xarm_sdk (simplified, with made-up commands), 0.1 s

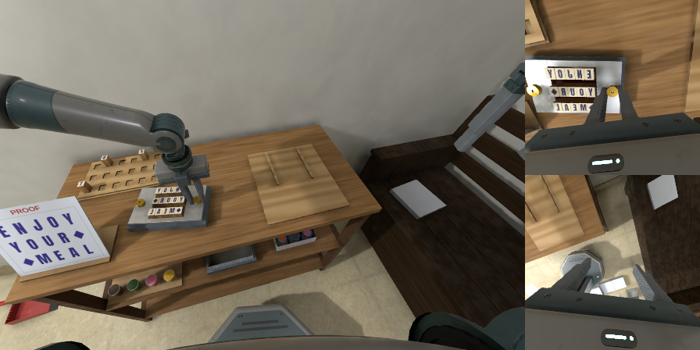R 389 -472 333, 0 0 -100, -29 -96 0, 100. L 499 182 55, 0 0 -100, 16 -99 0, 25. Base. Camera 132 -6 588, 65 -4 -76, -6 -100 0
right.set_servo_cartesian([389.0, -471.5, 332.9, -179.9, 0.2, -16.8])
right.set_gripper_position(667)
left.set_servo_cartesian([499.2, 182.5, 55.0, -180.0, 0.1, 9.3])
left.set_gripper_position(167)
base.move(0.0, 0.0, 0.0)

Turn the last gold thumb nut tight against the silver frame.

right.set_servo_cartesian([389.1, -471.7, 332.8, -179.9, 0.2, -16.8])
left.set_servo_cartesian([499.1, 181.7, 55.3, -180.4, 0.2, -6.2])
left.set_gripper_position(0)
base.move(0.0, -0.1, 0.0)
